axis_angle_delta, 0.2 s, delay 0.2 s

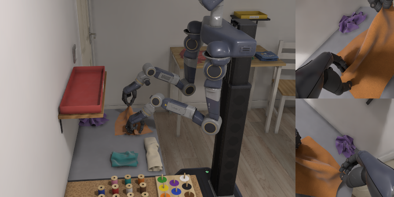R 468 -133 92, 4 0 -100, 99 10 4, 0, tips 16 42 123, 24 55 125, 6 53 124, -10 43 56, -22 42 51. L 444 54 16, 3 -1 -100, -99 15 -3, 31, tips 15 -23 124, 24 -69 125, 6 -70 125, -10 -41 66, -21 -39 59. Base. Camera 525 1514 942, -9 -89 -44, -100 10 0

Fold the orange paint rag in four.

right position: 0.1 0.0 0.0; thumb: 0.1 1.5 -0.6; index: -0.2 -1.0 -0.4; middle: 0.0 -0.8 -0.4; ring: 0.0 0.0 0.0; little: 0.1 0.0 0.1
left position: 0.0 0.1 -0.4; rotation: 0.52 -0.84 0.11 0.2; gripper: 2.4; thumb: 0.0 -0.7 -0.1; index: -0.1 0.4 -0.1; middle: 0.0 0.3 0.0; ring: 0.0 0.0 -0.1; little: 0.0 0.0 -0.1
base: 0.0 0.0 0.0
